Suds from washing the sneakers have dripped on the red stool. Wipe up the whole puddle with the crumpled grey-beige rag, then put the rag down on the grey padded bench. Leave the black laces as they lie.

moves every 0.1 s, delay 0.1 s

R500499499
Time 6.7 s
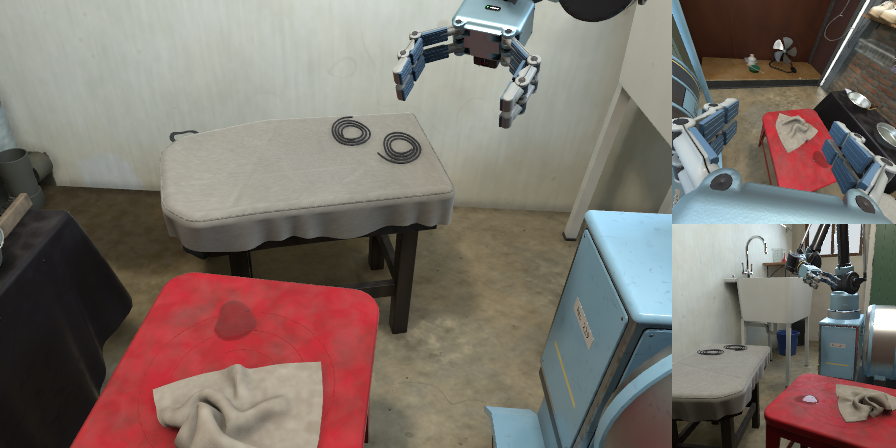C537 R530567400451542424415498553120

R497502497501501499500
R493506494502501498500
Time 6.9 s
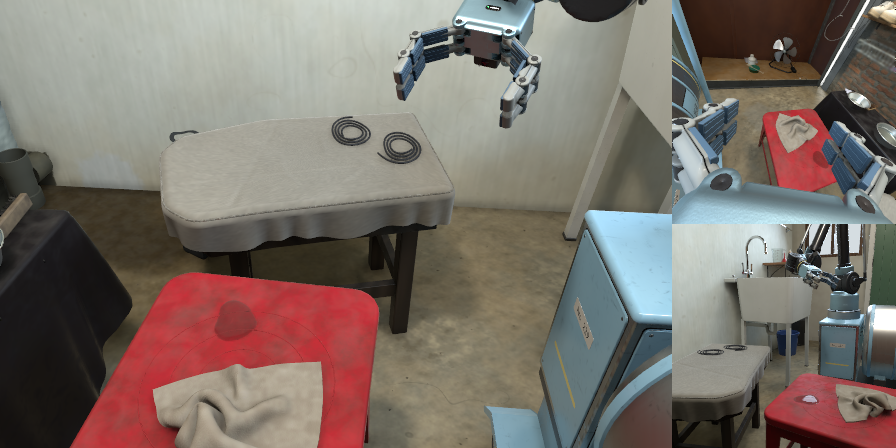C537 R530567400451543424415498553120

R485515489503503497500
R476523484505505495500
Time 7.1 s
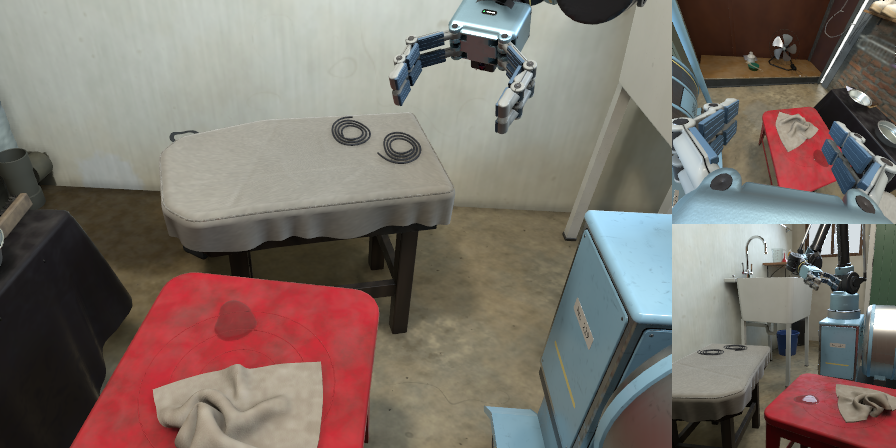C537 R528569399451545425416499554120

R470530479507507493500
R466534477508508492500
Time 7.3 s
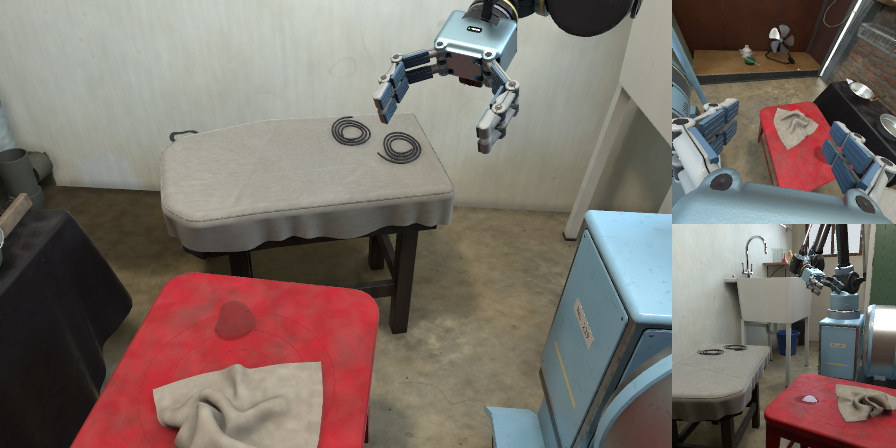C537 R522575395450549429418500557120

R465536476508508491500
R464536476508508491500
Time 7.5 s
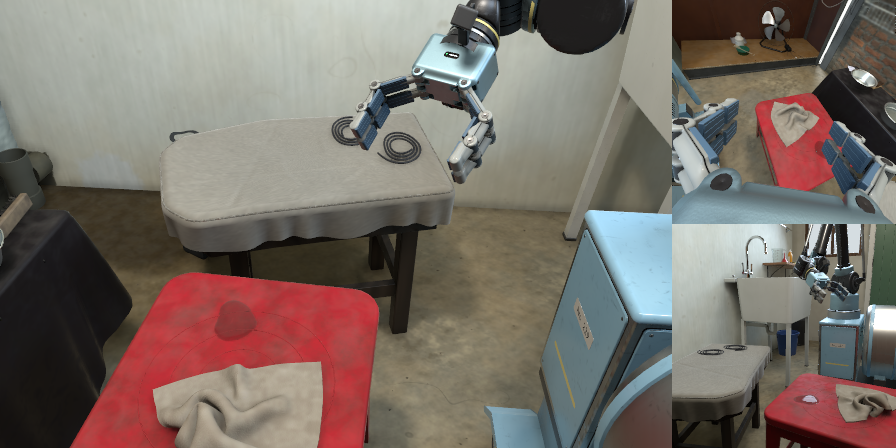C537 R515582390449556435422502562120

R464536476509508491500
R464536476509508491500
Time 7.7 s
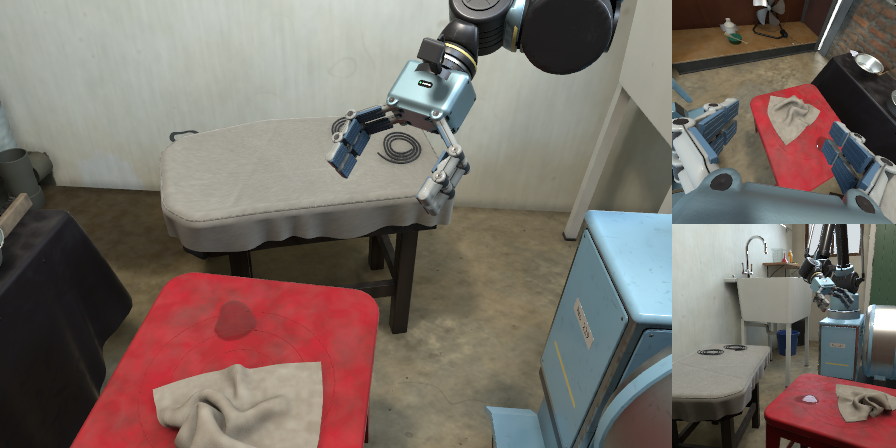C537 R507590385450563441425503567120

R465536476508508491500
R465536476508508492500
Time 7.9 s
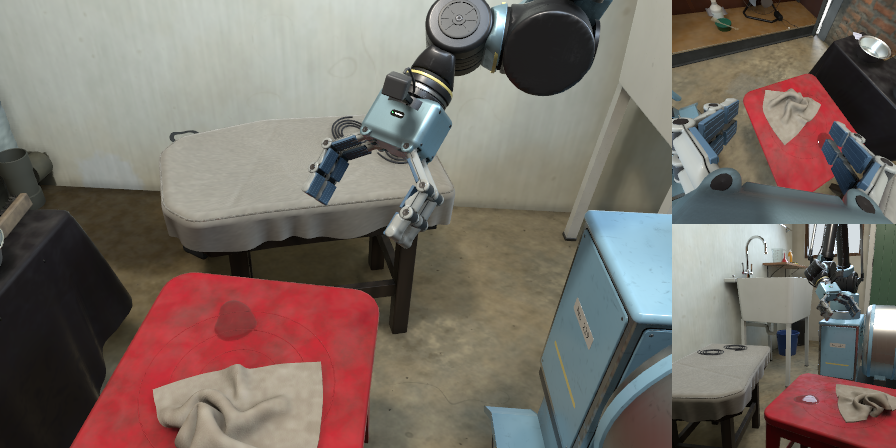C537 R500598379451569447430504571120

R464536476509508492500
R464536476509508491500
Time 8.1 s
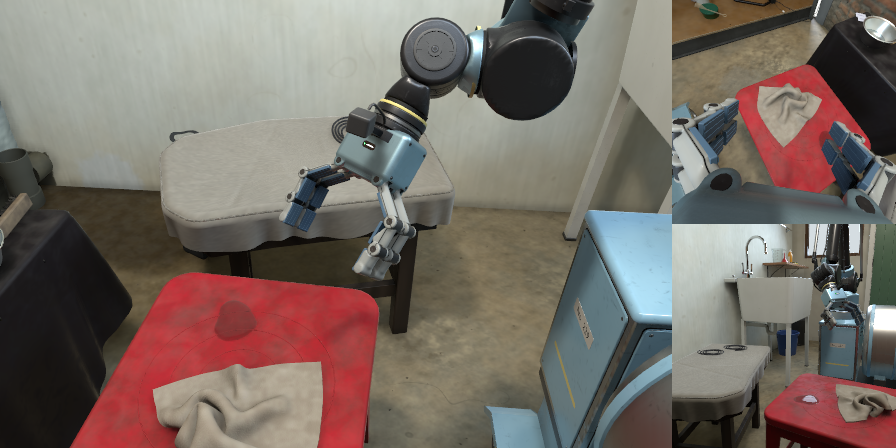C537 R493606374452575454434504575120

R464536476508508491500
R465535476508508491500
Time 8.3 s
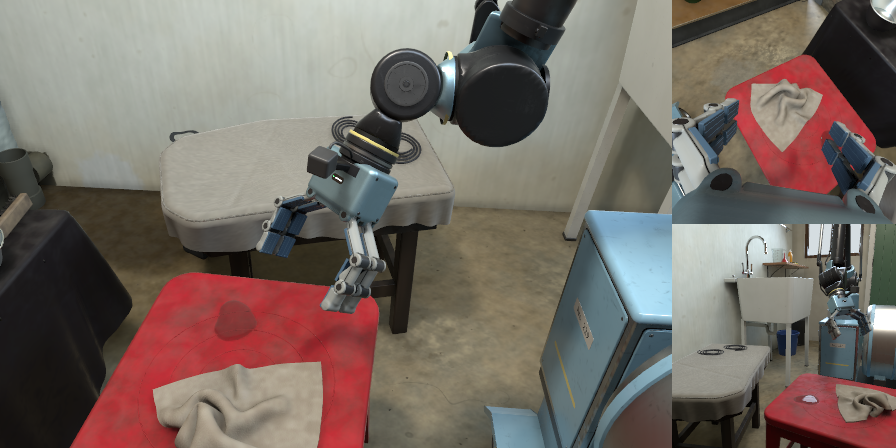C537 R485614369455581462439503579120

R466534476508508492500
R468532478507507492500
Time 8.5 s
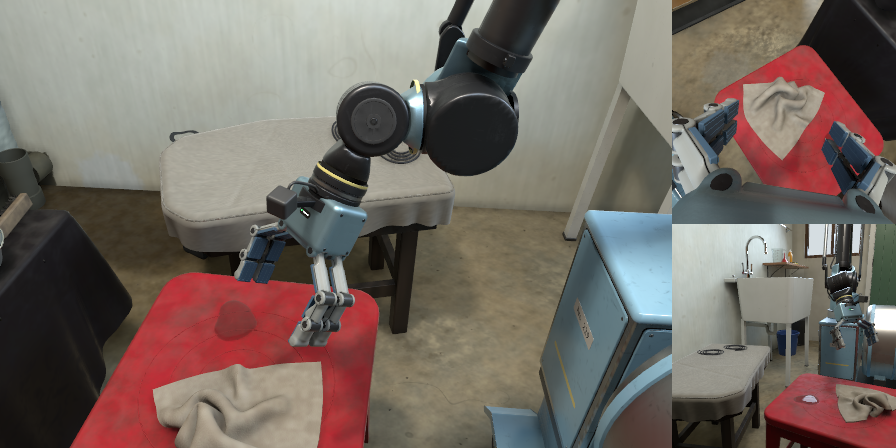C537 R478621364458585469444502583120

R475525482506505494500
R483516488504503496500
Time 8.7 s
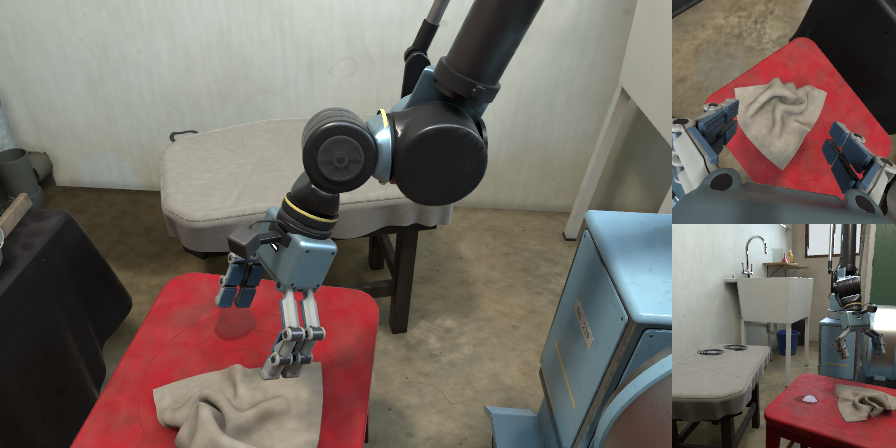C537 R471628360461589475448501585120

R492508493502502498500
R497503497
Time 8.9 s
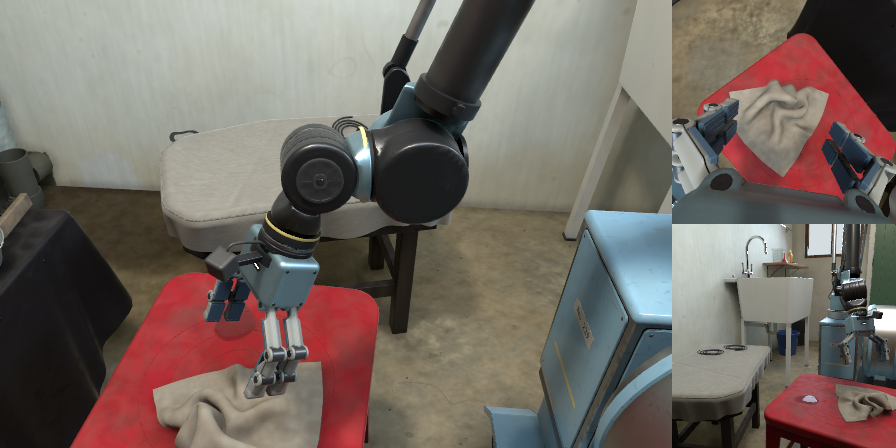C537 R468631358463590478450500586120

hold
hold
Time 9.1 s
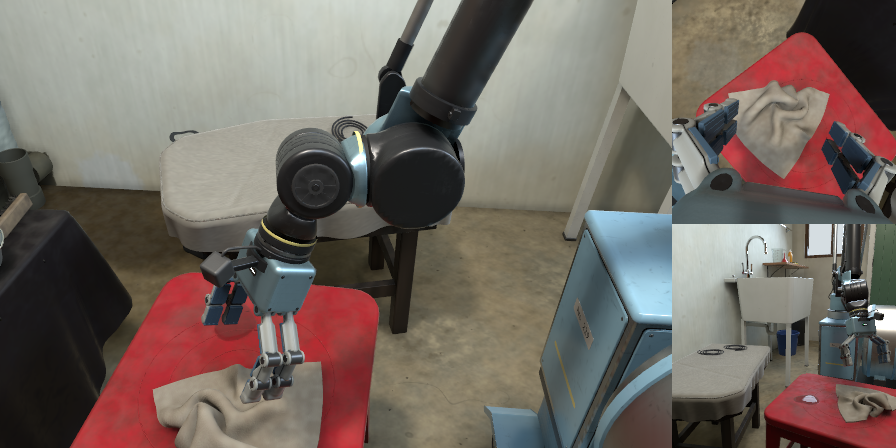C537 R468631357463590479450500587120

R500500500
R498506499
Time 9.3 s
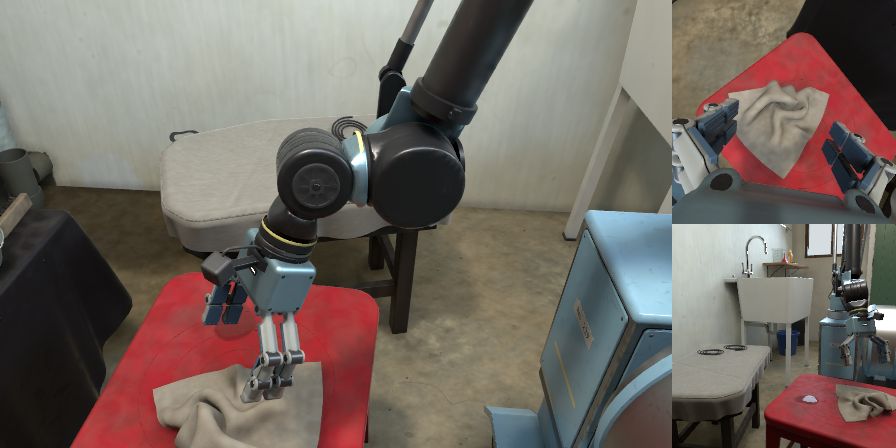C537 R468631357463590479450500587120

R496513498
R493524496
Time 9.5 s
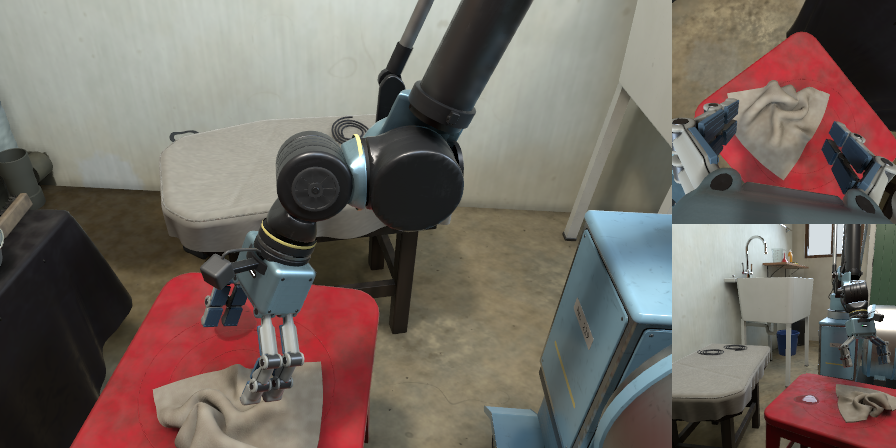C537 R467633357463590478450500587120

R491533495500500501500
R490536495
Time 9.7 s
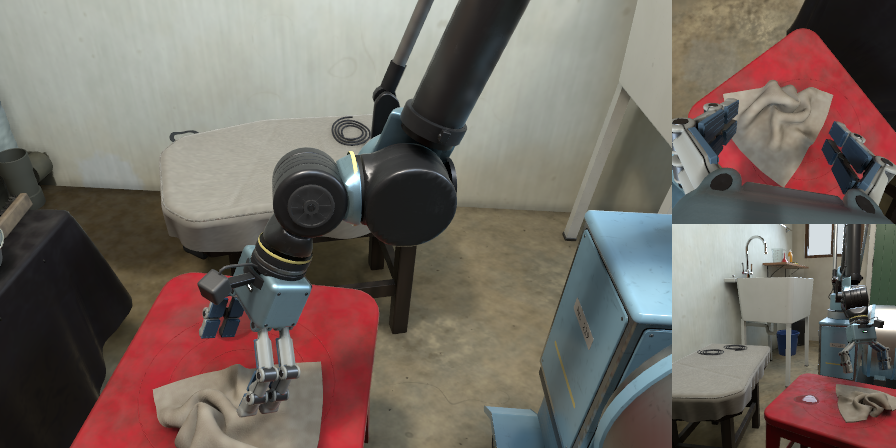C537 R466639356463590478450500587120

R492534496500500501500
R494527497
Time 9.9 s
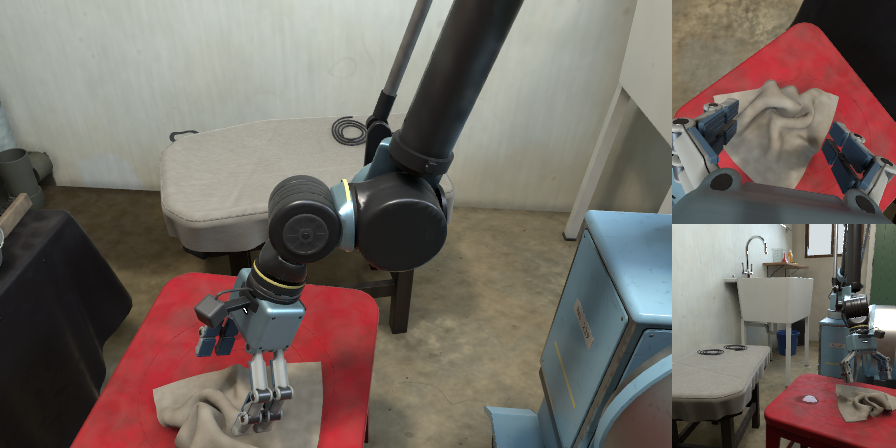C537 R464647355462590478450500587120

R495520497
R497515497
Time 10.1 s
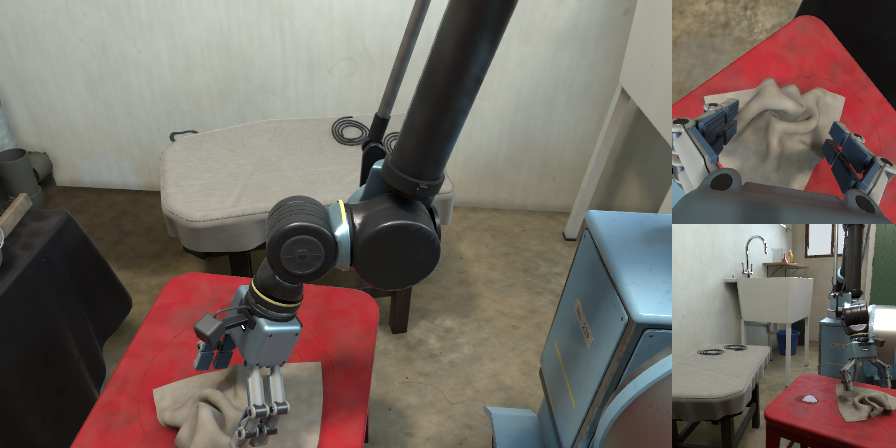C537 R463652355461590478450500587120

R498512498
R499507499
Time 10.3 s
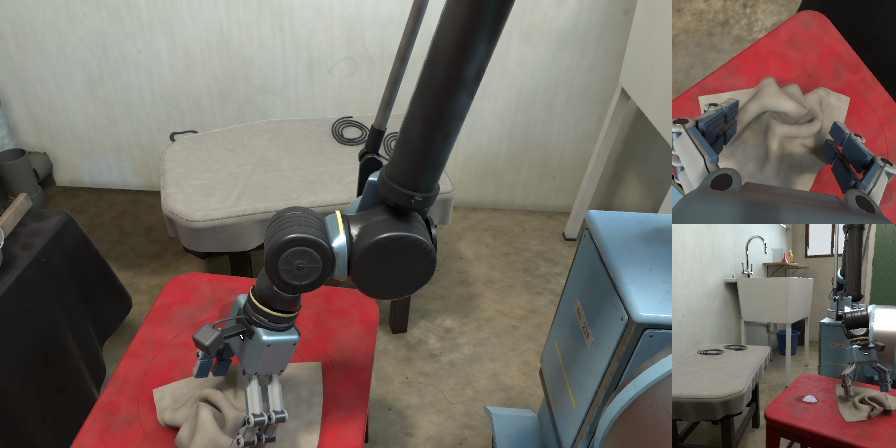C537 R462655354461590478450500587120

hold
R500499499
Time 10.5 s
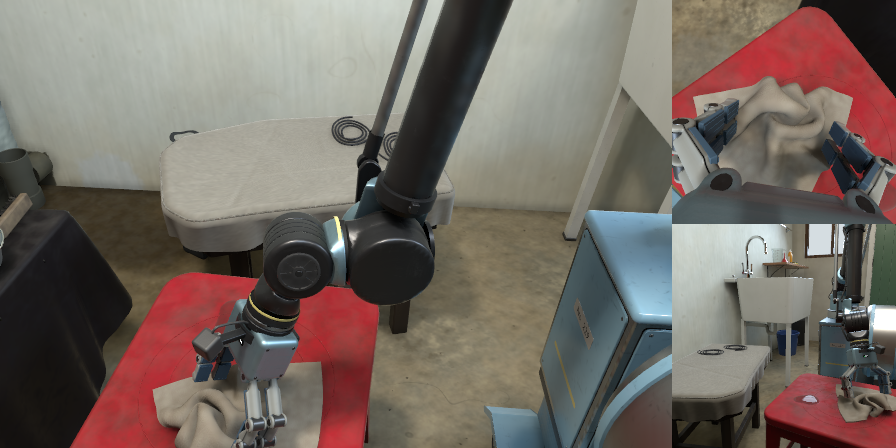C537 R462656354461590478450500587120

R500499499500500500460
R500500499500500500460
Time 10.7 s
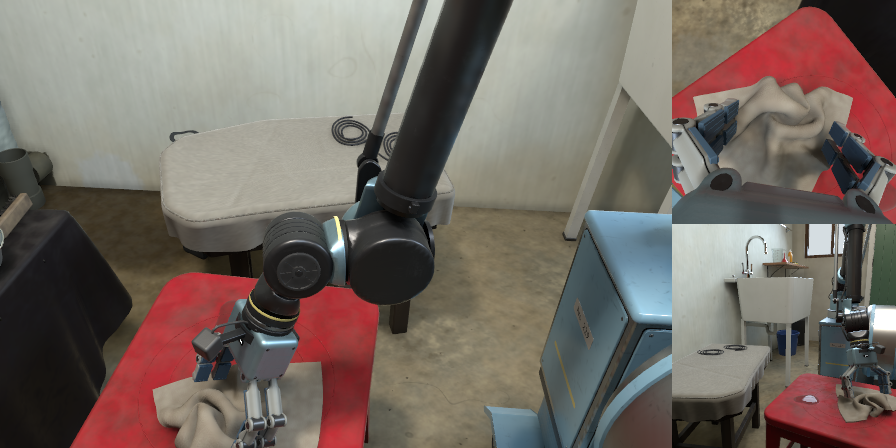C537 R462656354461590478450500587120

R500500500500500500460
R500500500500500500460
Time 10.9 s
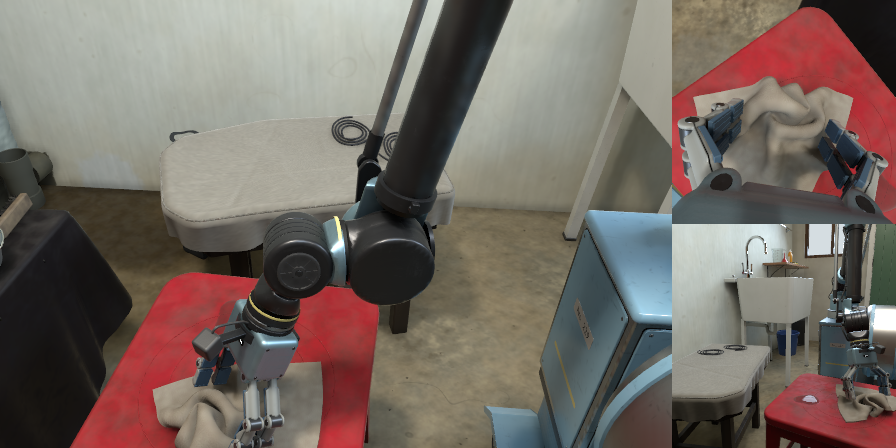C537 R462656354461590478450500587102

R500499499500500500490
R500499499500500500490
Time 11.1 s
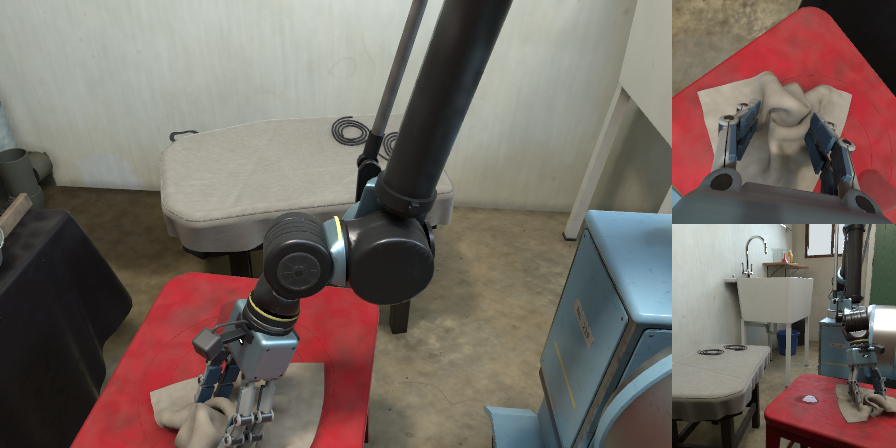C537 R462656354461590478450500587072

R500499499500500500490
R500500500500500500490
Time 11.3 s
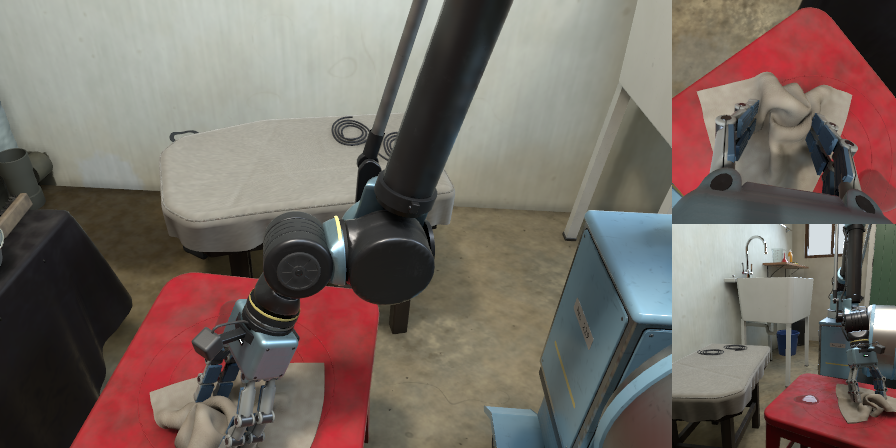C537 R462656354461590478450500587070

R500500500500500500490
R500500500500500500490
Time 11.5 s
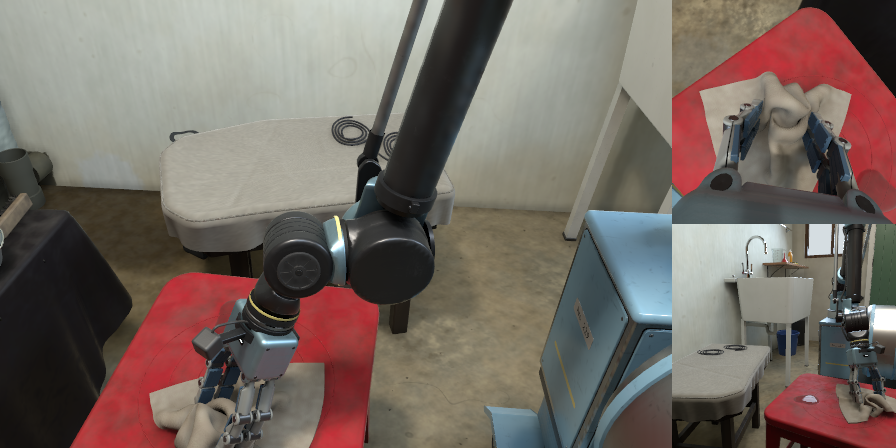C537 R462656354461590478450500587068

R500500499500500500490
R500500499500500500490
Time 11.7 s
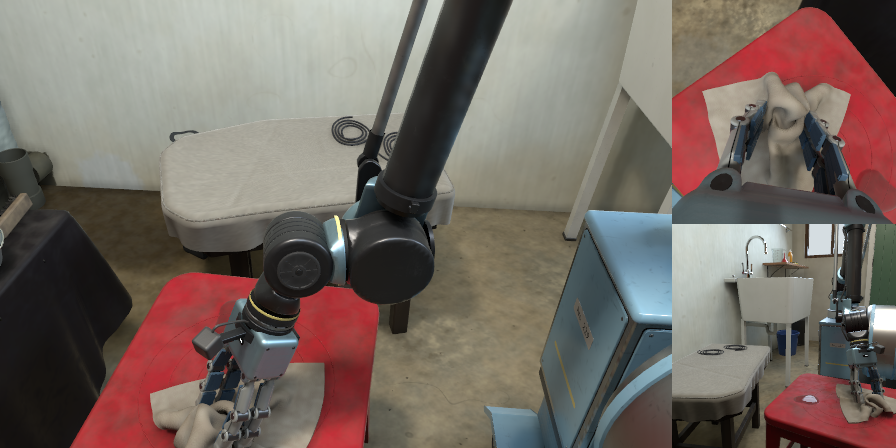C537 R462656354461589478450500587058

R500500499501500500490
R500500500501500500490
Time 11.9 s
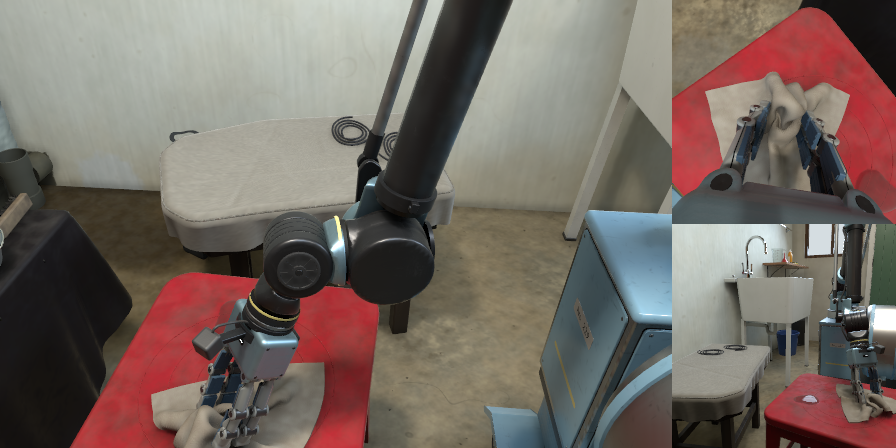C537 R462656354461589478450500587046

R500500499500500500490
R500500499500500500490
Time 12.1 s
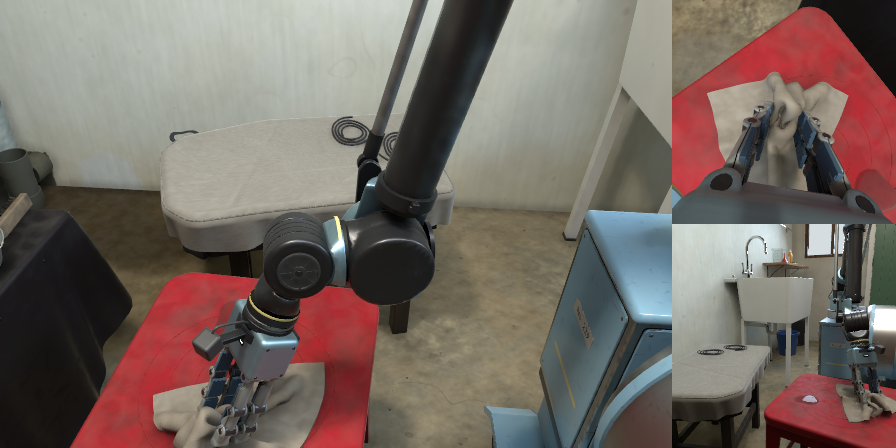C537 R462656354461590478450500587037

R500500500500500500490
R500500500500500500490
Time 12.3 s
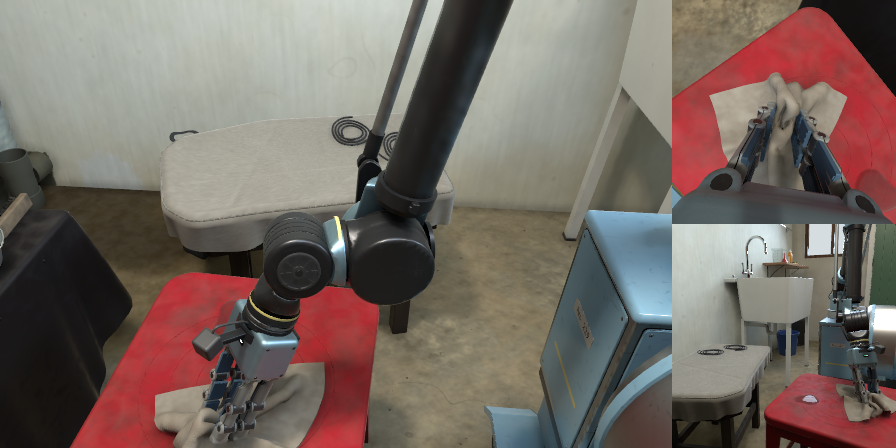C537 R462656354461590478450500587028

R499500500500500500490
R499500499500500500490
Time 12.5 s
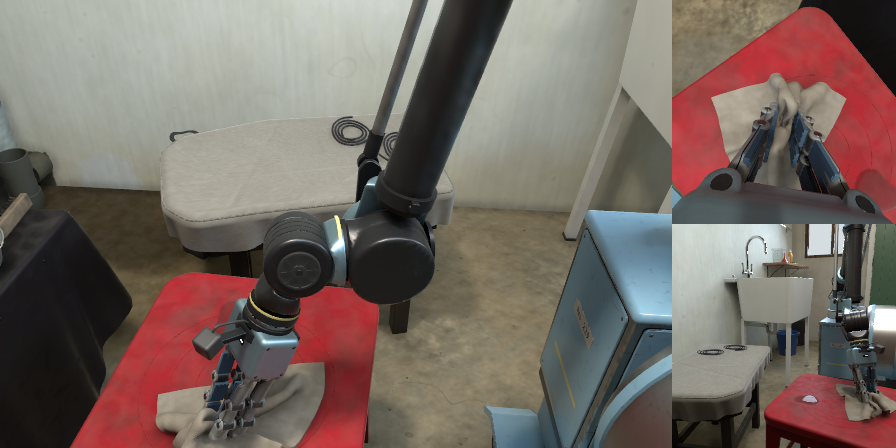C537 R462656354461590478450500587022

R500500499500500500490
R500500499500500500490
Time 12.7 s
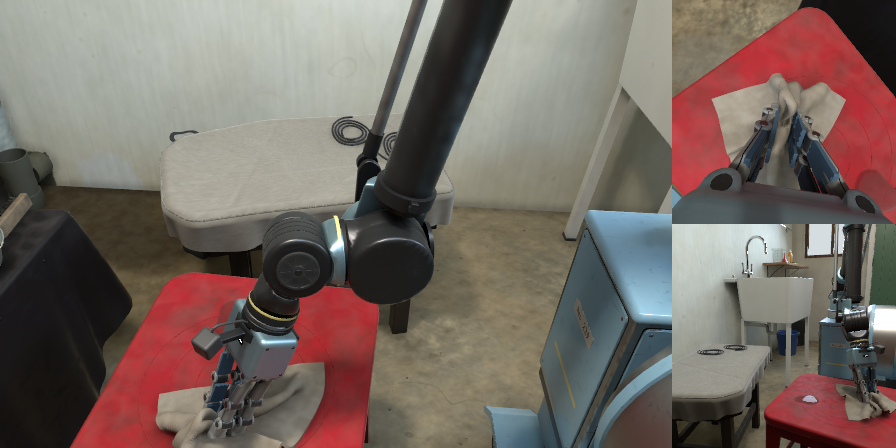C537 R462656354461590478450500587019

R500500499500499500491
R500500500501499500491
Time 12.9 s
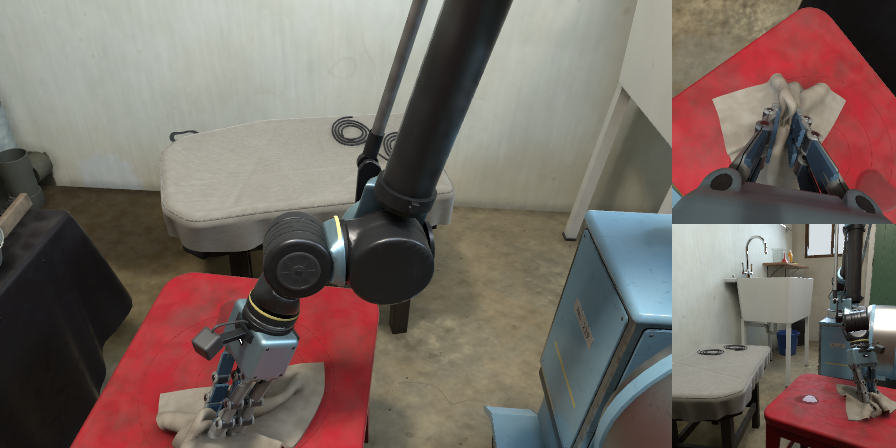C537 R462656354461590478450500587018

hold
R500500499500500500500
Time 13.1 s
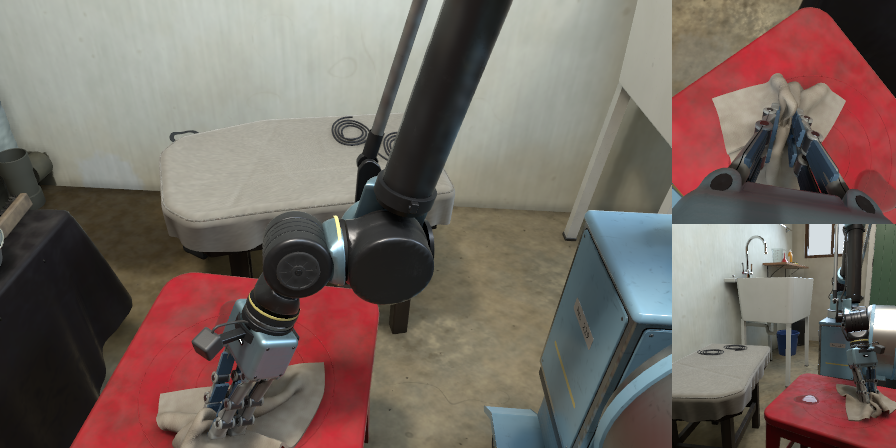C537 R462656354461590478450499586018

hold
hold
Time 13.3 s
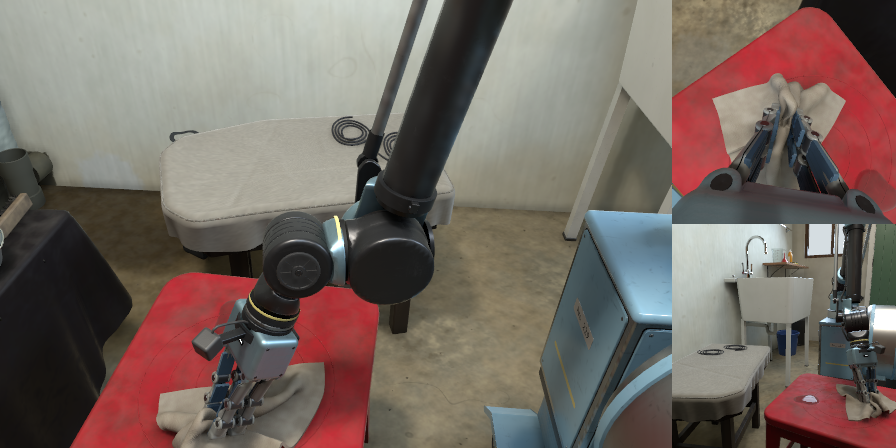C537 R462656354461590478450500587018

hold
R500500507500501499500
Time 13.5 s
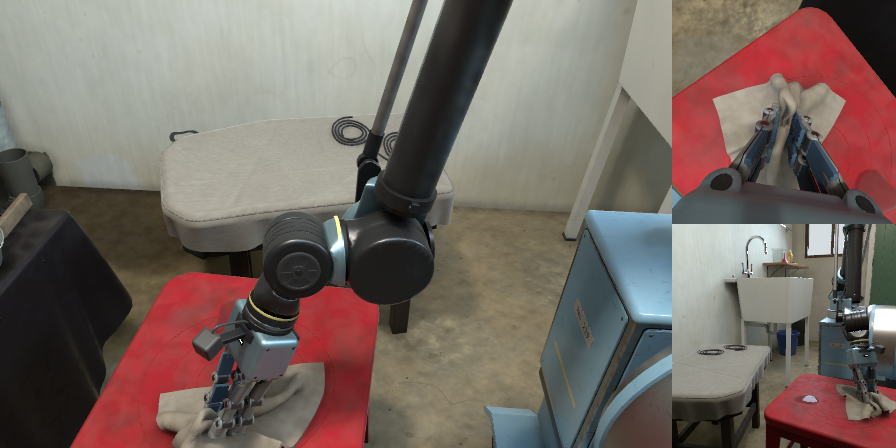C537 R462656354461590478450500587018

R501500516500503499500
R501501529501505499500
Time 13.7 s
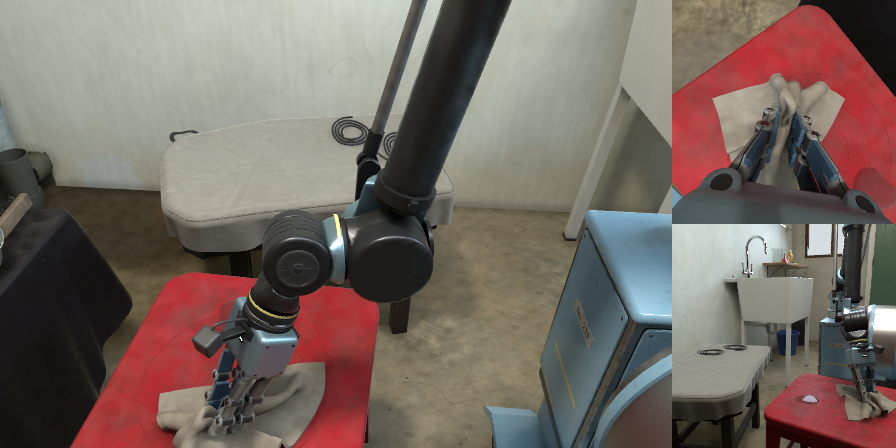C537 R462656356462590478451500587018

R502501538501506498500
R502501544501507498500
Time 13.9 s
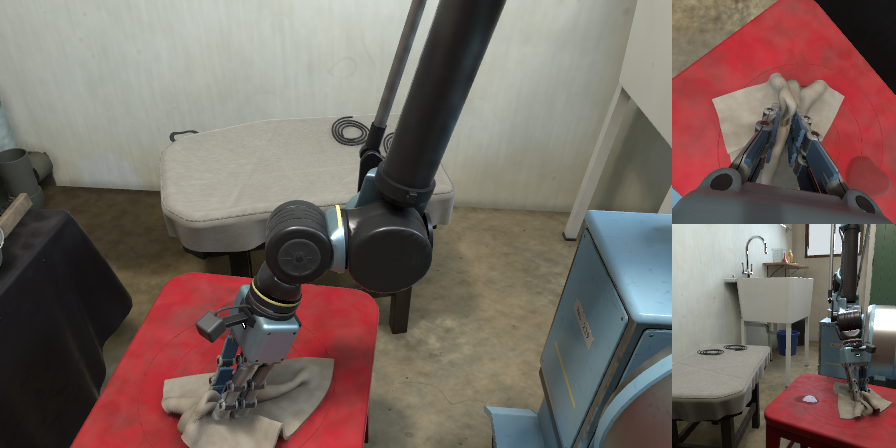C537 R462656363462590480454500589018

R502501544501508498500
R502502539502507498500
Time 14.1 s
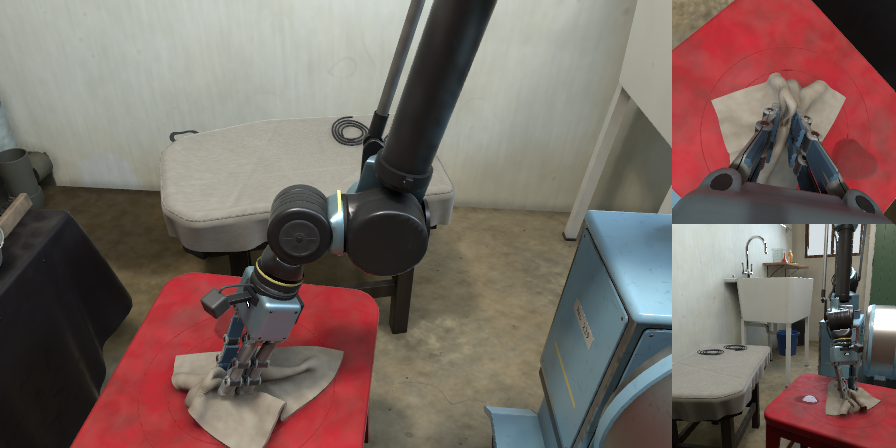C537 R462657373462591482459501591017

R502501533502506498500
R501501529501506498500
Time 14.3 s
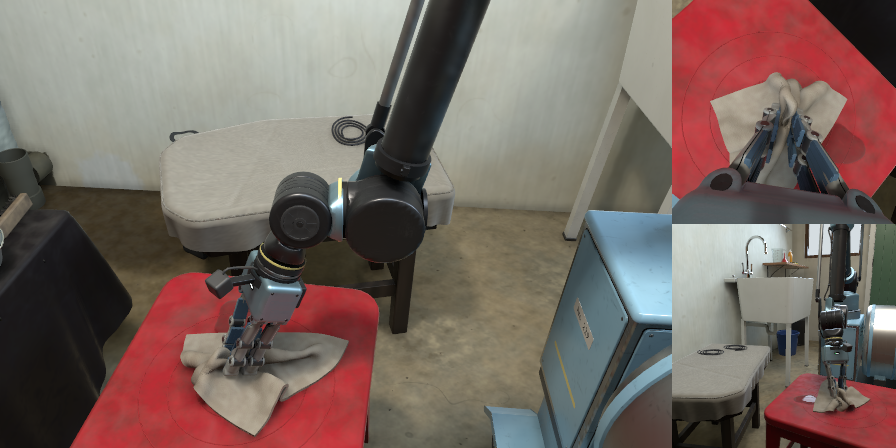C537 R463657381462591485463500593017

R501501527501506499500
R501501526501505499500
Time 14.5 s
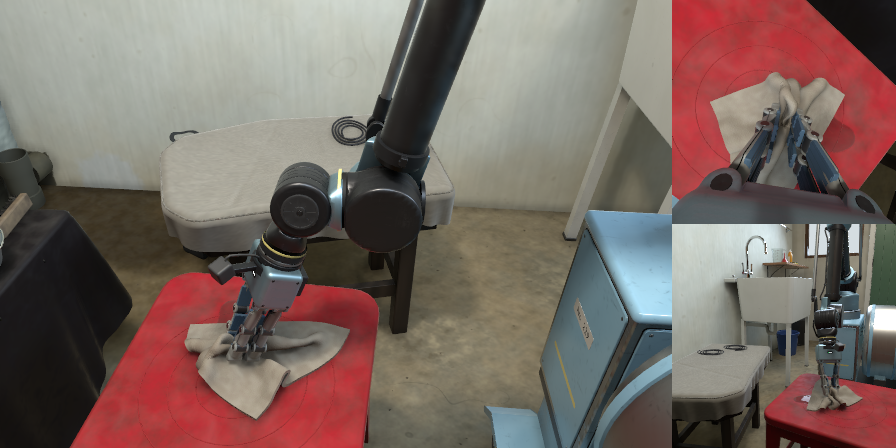C537 R463657387463592486466501594017

R501501526501505499500
R500501527501506498500
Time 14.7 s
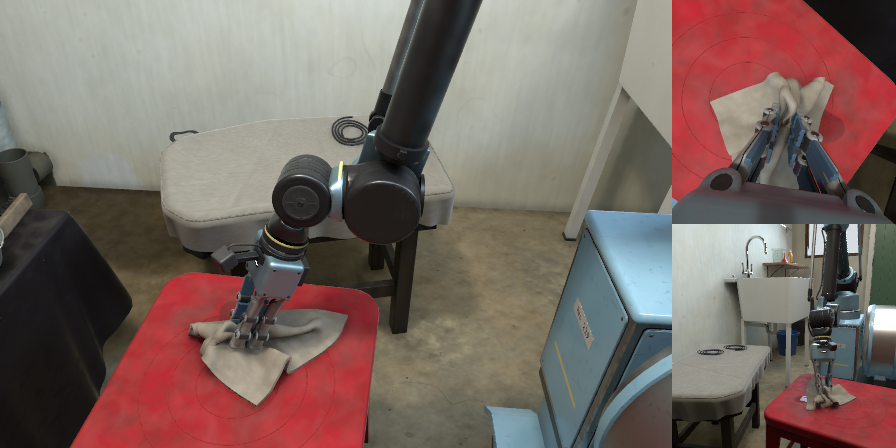C537 R464657392463592487469501595017

R499501527501506498500
R498501527
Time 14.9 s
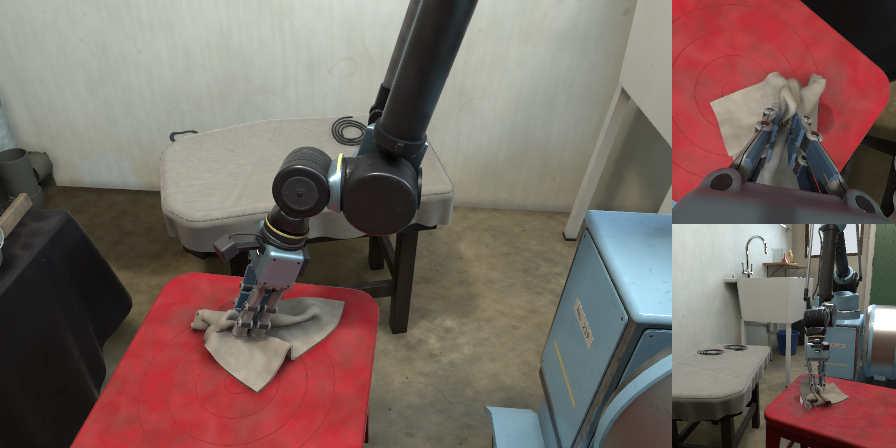C537 R464657398464593489473501596017

R495501527
R491501526501501500500
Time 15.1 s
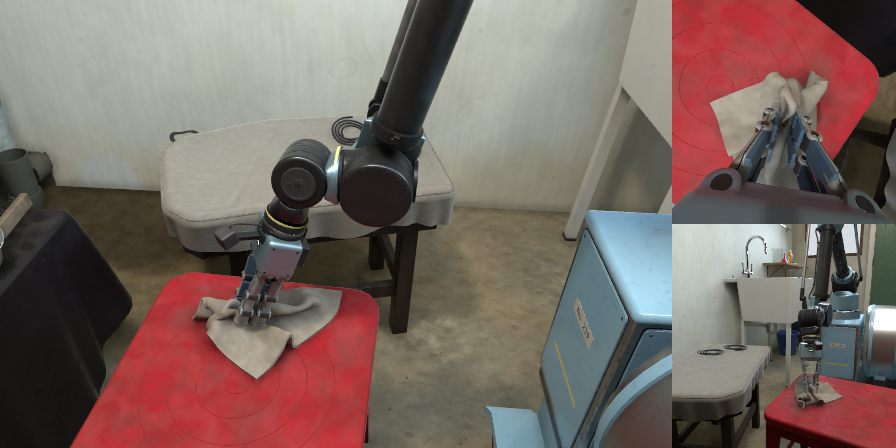C537 R463657404464593490474501597017

R486501524
R480501519
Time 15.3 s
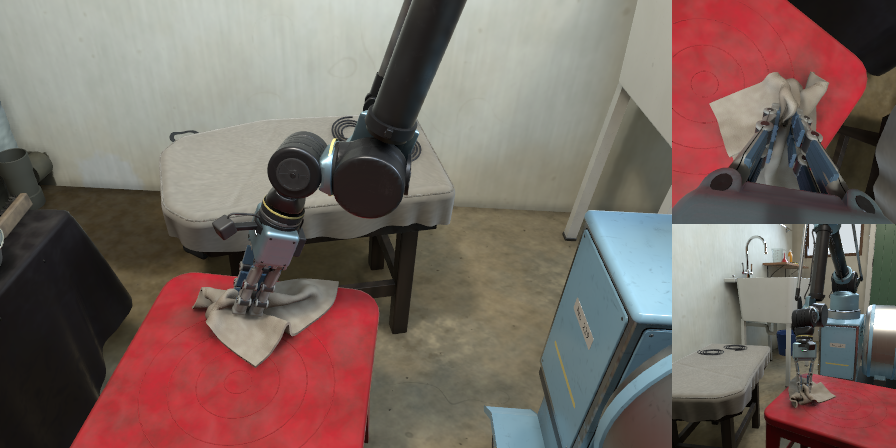C537 R461657410464593490475501597017

R474501512501501500500
R472501499
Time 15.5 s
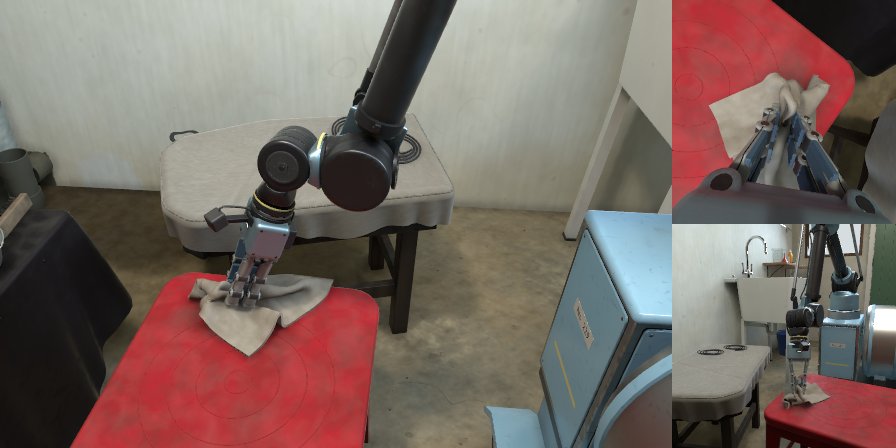C537 R457657413465593490475501597017

R474501486
R482501475
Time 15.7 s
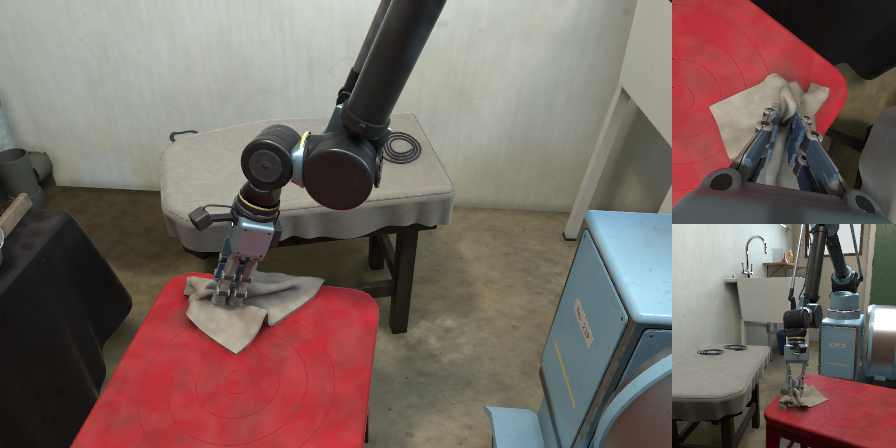C537 R451657413465593491475500597017

R491501469
R500501467
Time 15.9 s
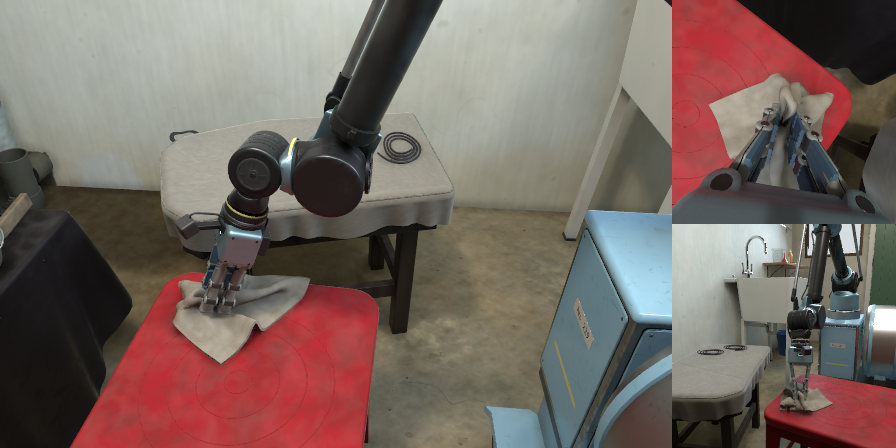C537 R448657408464593491475500597017

R508501468
R517500473
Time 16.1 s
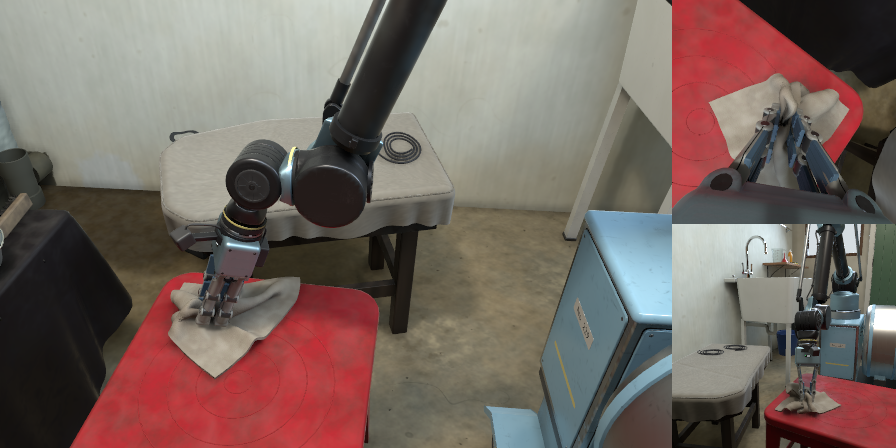C537 R449657401464593491475499597017

R523500480
R526501492
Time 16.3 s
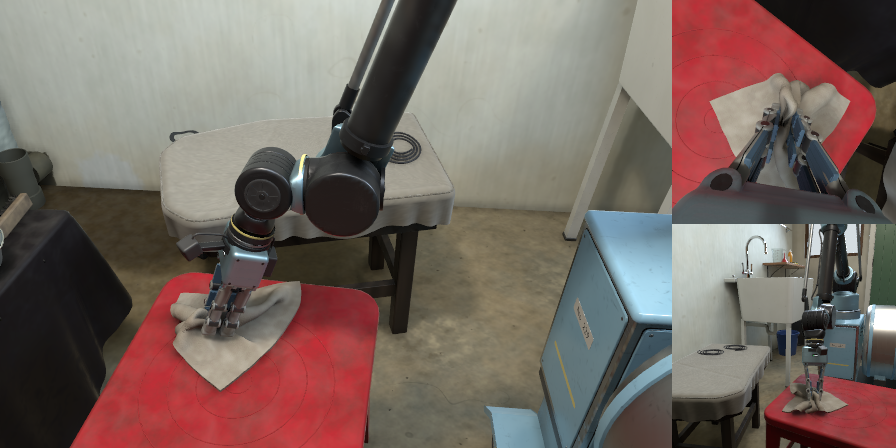C537 R453657397464593491475499597017

R526501506
R519500519
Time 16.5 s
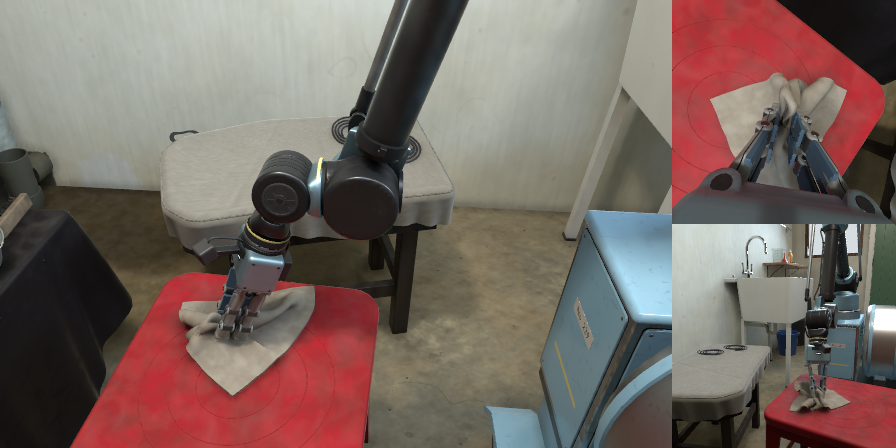C537 R459657396464593491475499597017

R510500526
R499501529
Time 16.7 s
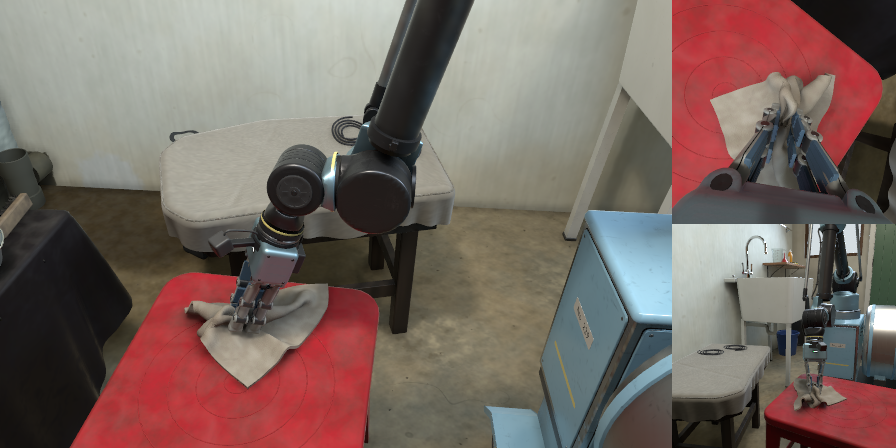C537 R462657401464593491475500597017

R491501528
R482501522
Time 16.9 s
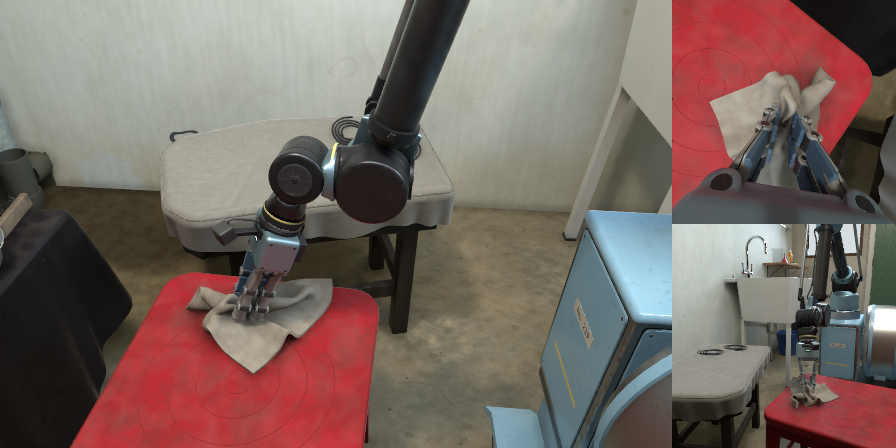C537 R462657407464593490475500597017

R476501514
R475501499
